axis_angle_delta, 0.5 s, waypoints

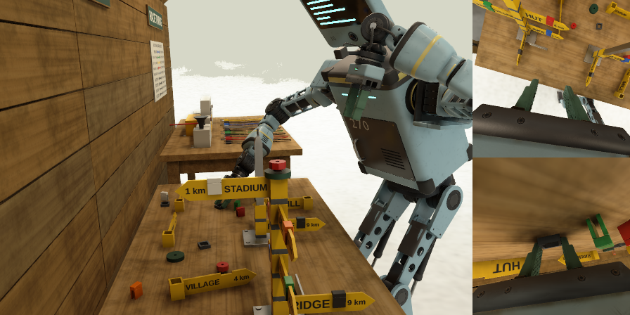R 520 -402 17, 70 18 -69, -25 97 1, 35. L 430 296 454, 27 -9 -96, -30 -95 1, 47. Base. Camera 1137 1162 610, -39 -89 -23, -91 41 -4

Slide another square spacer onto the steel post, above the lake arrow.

right position: -0.6 0.1 3.7; rotation: 0.37 0.17 -0.91 0.6; gripper: 2.9
left position: 0.0 0.0 0.0; rotation: -0.09 -0.99 0.05 0.8
base: 0.0 0.0 0.0
